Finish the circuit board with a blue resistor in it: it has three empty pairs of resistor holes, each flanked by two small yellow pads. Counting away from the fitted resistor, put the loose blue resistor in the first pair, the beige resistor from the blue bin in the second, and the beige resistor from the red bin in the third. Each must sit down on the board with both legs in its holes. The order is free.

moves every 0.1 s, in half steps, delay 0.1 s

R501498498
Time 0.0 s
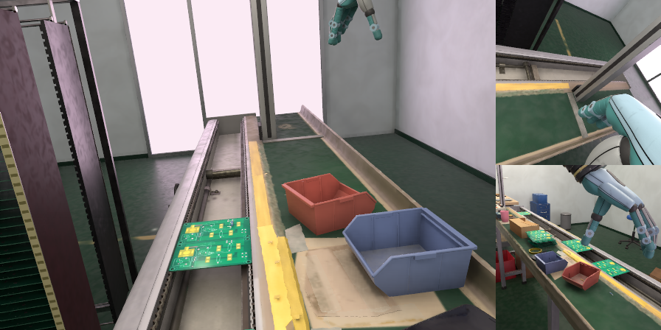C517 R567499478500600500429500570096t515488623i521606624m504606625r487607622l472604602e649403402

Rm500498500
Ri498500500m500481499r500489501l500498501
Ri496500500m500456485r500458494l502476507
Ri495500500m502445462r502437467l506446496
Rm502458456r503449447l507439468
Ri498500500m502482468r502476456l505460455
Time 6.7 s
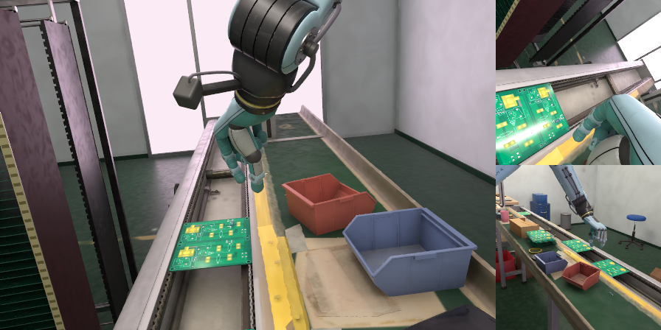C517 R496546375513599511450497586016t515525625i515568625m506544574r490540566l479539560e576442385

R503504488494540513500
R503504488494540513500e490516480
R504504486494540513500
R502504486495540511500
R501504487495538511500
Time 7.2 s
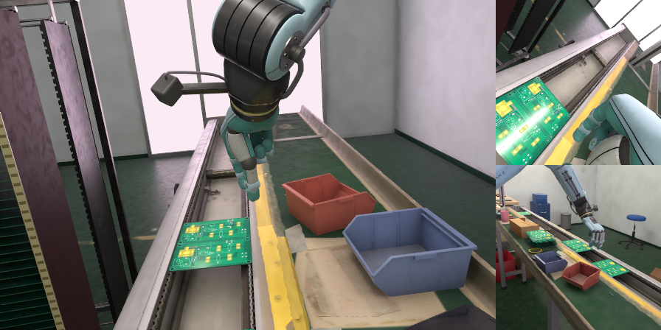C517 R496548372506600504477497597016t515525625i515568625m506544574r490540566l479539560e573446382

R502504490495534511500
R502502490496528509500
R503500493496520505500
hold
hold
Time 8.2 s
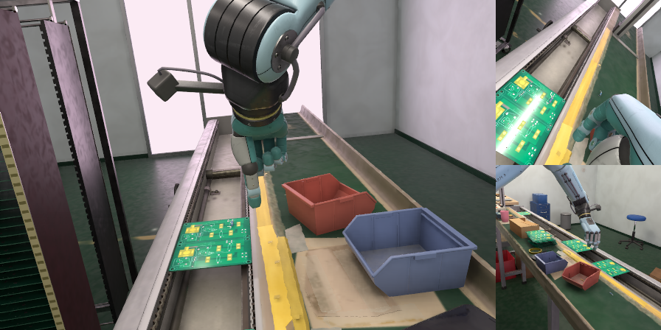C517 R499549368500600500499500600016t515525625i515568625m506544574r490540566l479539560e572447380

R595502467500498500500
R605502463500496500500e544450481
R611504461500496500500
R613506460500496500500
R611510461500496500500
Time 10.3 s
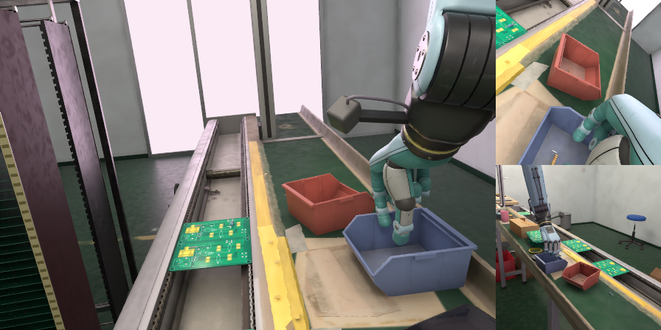C517 R542560352500600500497500600016t515525625i515568625m506544574r490540566l479539560e585434371

R499550502
R500542500
R503530499
R503522499
R503514499
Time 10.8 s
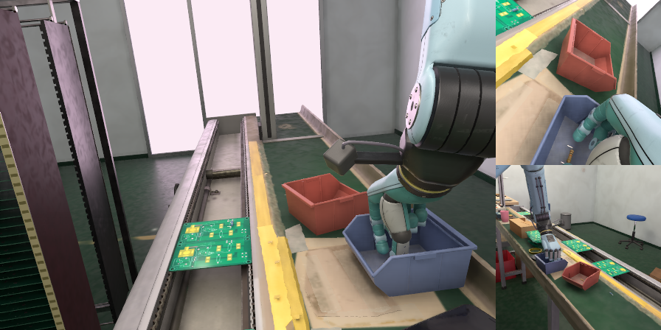C517 R541570352500600500498500600016t515525625i515568625m506544574r490540566l479539560e580441368

R502510501
hold
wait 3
R502500501t500504499i499499500
R502498501t500507499i500496500
Rt500507500
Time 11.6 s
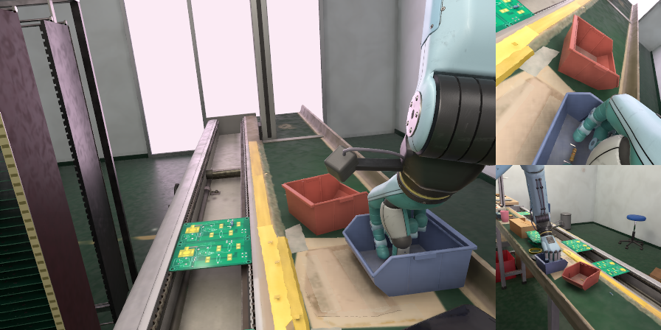C517 R541571352500600500498500600016t515525625i515568625m506544574r490540566l479539560e579442367

Ri500496500
Rt500503500i500495500
Rt500504500
Rt500505500i500495500
Ri501495500
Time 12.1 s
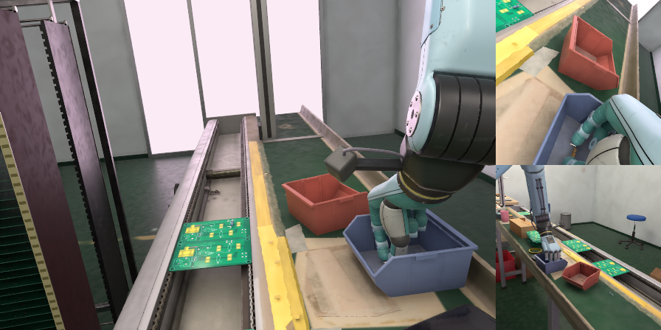C517 R541571353500600500498500600005t515533624i515563626m506544574r490540566l479539560e579442367

Rt500505500i501495500
R501498498t500505500i501494500
Rt500505500i500494500
Rt500505500i500499500
Rt501505498i501494498m500500499r500500499l500500499
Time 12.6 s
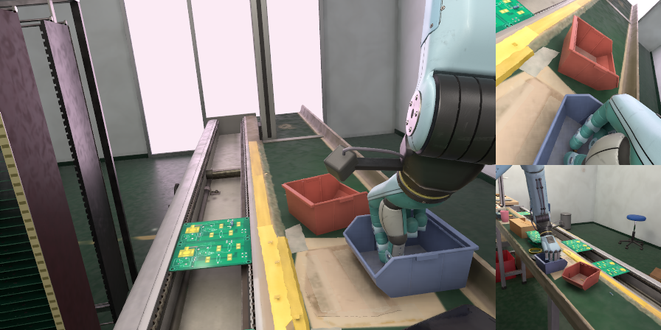C517 R541571352500600500498500600000t515539625i516557626m506544574r490540566l479539560e579442367

Rt501509496i502490496m500500497r500500497l500500497
Rt501511495i502487495l501500497
R502498501t500507497i501492497m500500497r500500497
R502496501t500506498i501494498m500500497r500500497l501501497
R502492501m500500497
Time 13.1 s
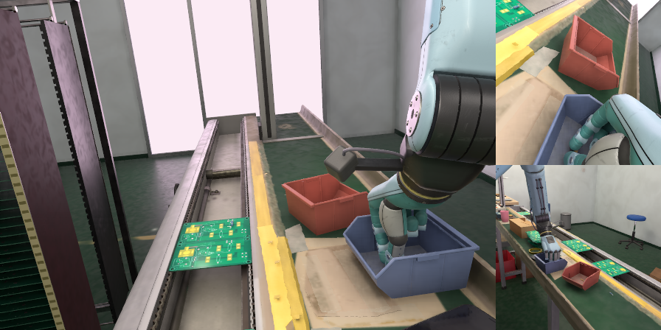C517 R541571352500600500498500600000t515538624i516556626m506544571r490540563l479539557e579442367

R502488501m500500497r500500497
R502482501m500500497r500501498l500501498
R502474501
R503466499
R503454499
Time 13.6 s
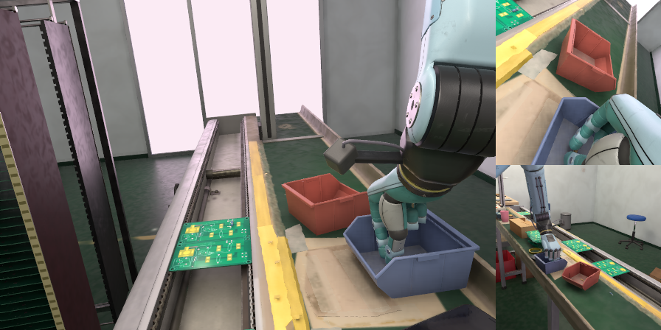C517 R541569353500600500498500600000t515538624i516556626m506544567r490541559l479541554e580440368

R503444499
R502438501
R500438500
R500454500
R501470498
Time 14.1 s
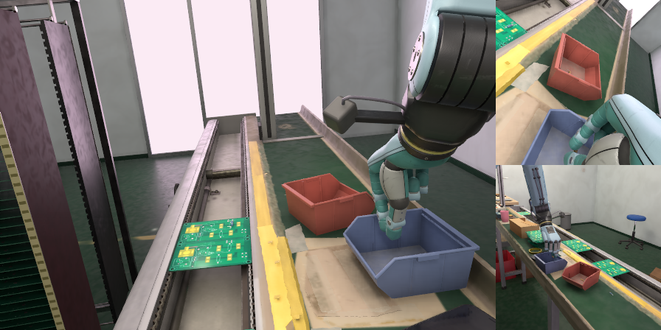C517 R541558353500600500498500600000t515538624i516556626m506544567r490541559l479541553e586434371

hold
R503492499
hold
hold
hold
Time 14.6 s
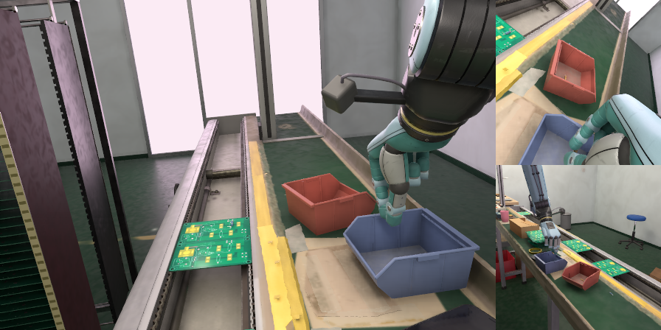C517 R541554352500600500498500600000t515538624i516556626m506544567r490541559l479541553e587432372

R486496507
R468492516500498500500
R445490528500492500500e491506511
R429490535500484500500
R415496540500474500500
R407502545500466500500
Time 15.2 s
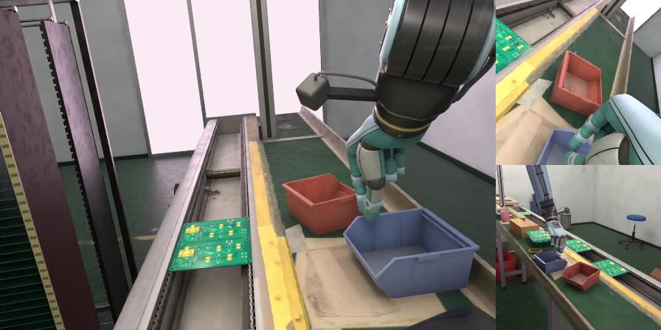C517 R534553356500600500494500600000t515538624i516556626m506544567r490541559l479541553e586433374

R403506548499460502500i501493498r499501499
R403510548499456502500t501508497i501492497m500500499
R400510549501452503500t501510497i501490497m500501498r500501498l500500499
R401510547501452503500t501511496i502489496m500501497r500501498l500501498
R400510549501452503500t501512496i502488496
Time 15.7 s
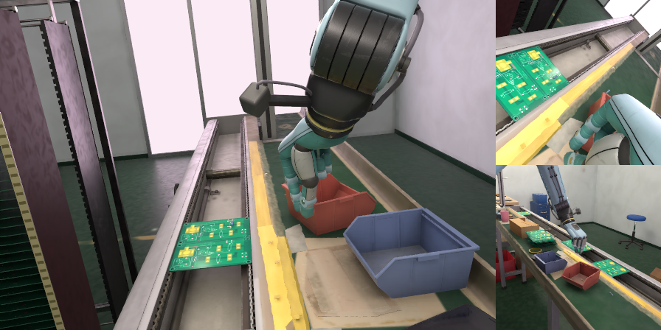C517 R513555365501600500466501594000t515538624i516556626m506544566r490542558l479541553e581437381

R401510547499452502500t501514495i502487494m500500498r500501498e476524537
R401514547499454502500e472530536
R404516546499458502500i502487495
R408524546499468502500
R415530542499476502500
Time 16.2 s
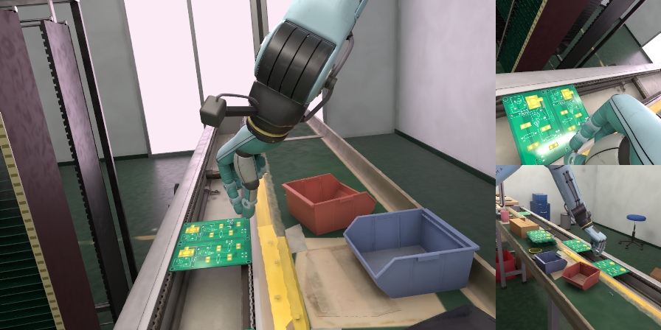C517 R492558375501600500437500578000t515538624i516557625m506545563r490543556l478542551e575443389

R421538536
R430542532
R446544526
R460540519t501511496i502488496
R477532511t500507498i501492498
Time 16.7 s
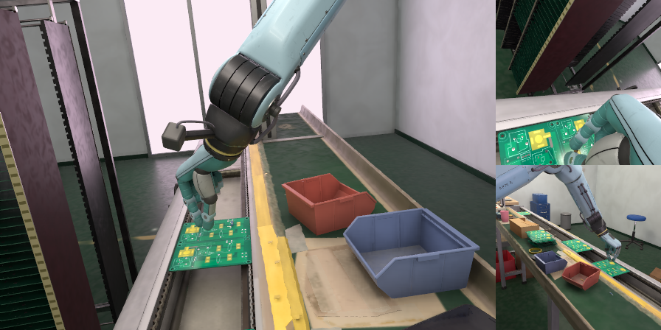C517 R475566383501600500429501571000t515539624i516557626m506545563r490543556l478542551e566455394

R489524506t500506498i501494498m500500501r500500501
R497516501m500500502r500500502l500499501
R500510500
Rm500500502l501499502
hold
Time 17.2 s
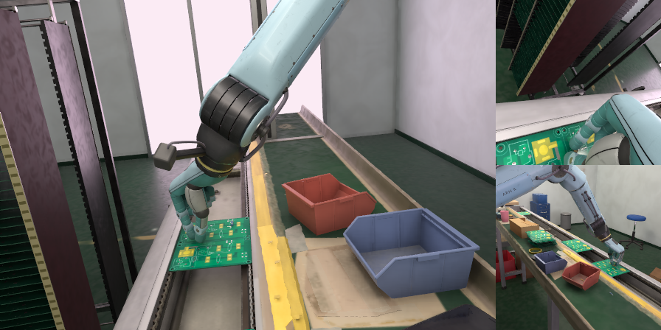C517 R472571384500600500429500571000t515538624i516557626m506545564r490543558l478541552e564461395

hold
hold
Rr500499501
Rt500501499i500498499m500500502r500499502l500500502
Rt500493500i500506500m500499505r499500503
Rt500487500i499511500m500500505r500499505l500499505
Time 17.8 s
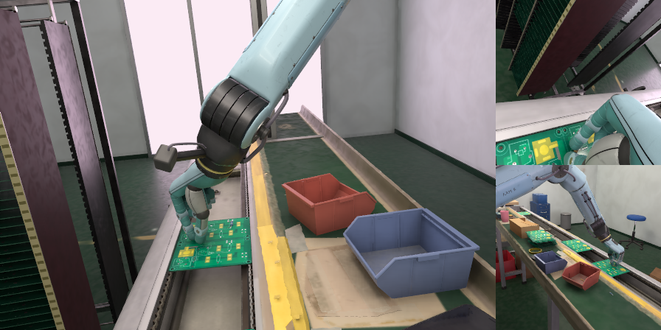C517 R472572384500600500429500571000t515538624i516557625m506545567r490542560l479541554e564461394

Rt500487500i499513500m500499506r500500504
Ri499511500m500499504l500498503
Ri499508500r500500502l500500501
Rm500500501l500500501
Rr500499501
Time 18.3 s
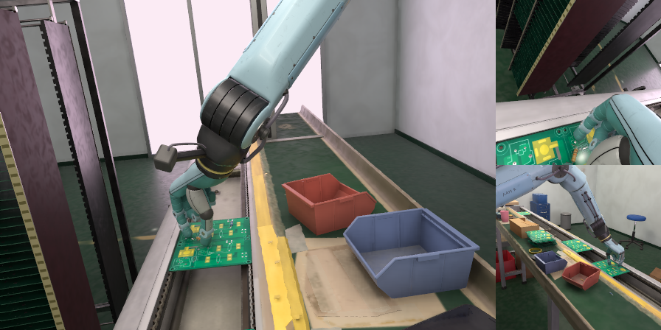C517 R472572384500600500429500571018t515525624i515572625m506543574r490541565l478539559e563461394

Ri500500499r500499501
Ri500499500
Ri500497500
hold
Ri500497500
hold
R503494499
R503490499i500499500
R504480500
R511468501
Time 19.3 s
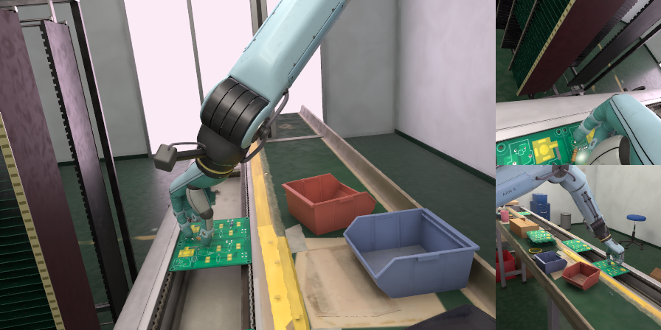C517 R472572384500600500429500571017t515524624i515569625m506543574r490540566l478539559e564460394

R522452504
R541440508
R562434513500504500500e547424504
R584436519500510500500
R600446522500520500500
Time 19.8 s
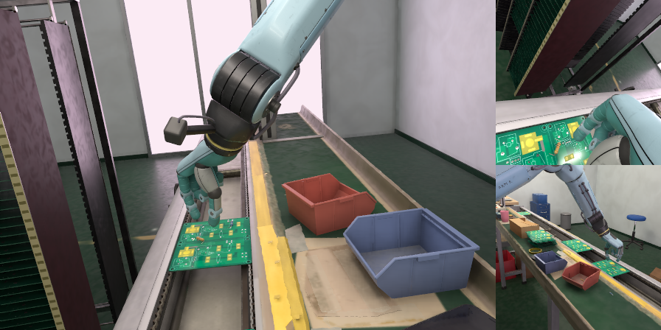C517 R478562386500600500430500571017t515524624i515569625m506543574r490540566l478539559e569451396

R614458524501528498500
R623468526501536498500
R627476526501540498500
R629482526501542498500
R627486526501540498500
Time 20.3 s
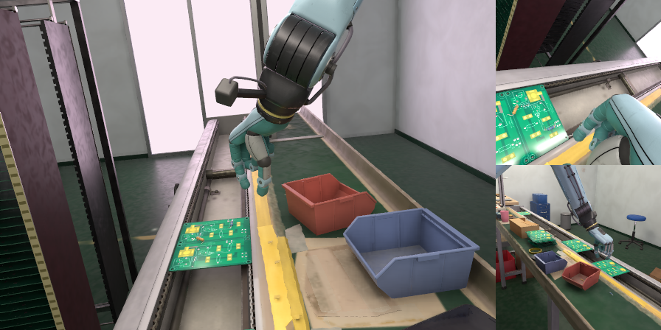C517 R501554391500600500445500583017t515524624i515569625m506543574r490540566l478539559e581435395

R618492526501534498500
R606500523501526498500
R586506518500518500500e531474490
R567508513
R545508508
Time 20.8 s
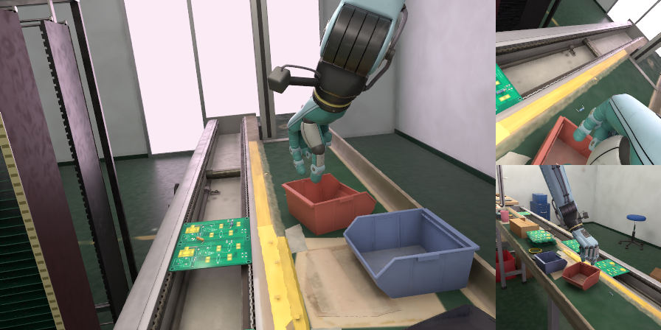C517 R524553396500600500465500594017t515524624i515569625m506543574r490540566l478539559e591426394

hold
R511502501501500498500
hold
hold
hold
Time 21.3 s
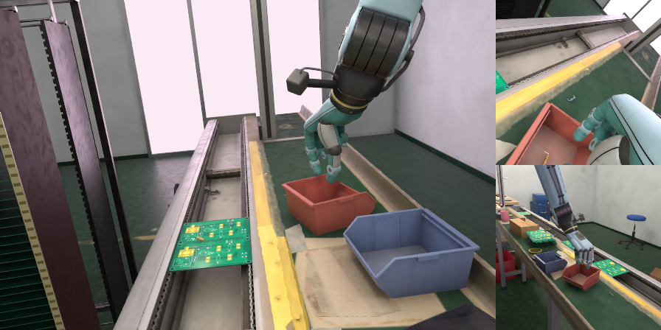C517 R530554397500600500467500594017t515524624i515569625m506543574r490540566l478539559e593425394

R496508498
R493518497500502500500
R492536494
R492548494
R495556496
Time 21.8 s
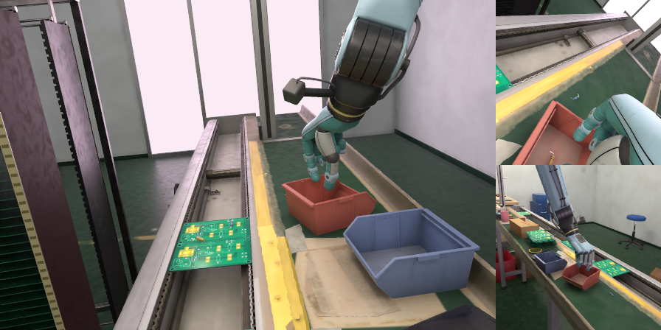C517 R528558397500600500468500595017t515524624i515569625m506543574r490540566l478539559e590427393

R499556497
R500548500
R502540501
R502528501
R503520499
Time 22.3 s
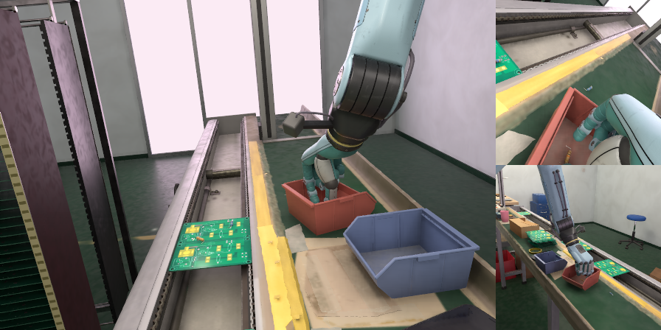C517 R528569396500600500468500595017t515524624i515569625m506543574r490540566l478539559e582434392

R501512498
R501508498
hold
hold
hold
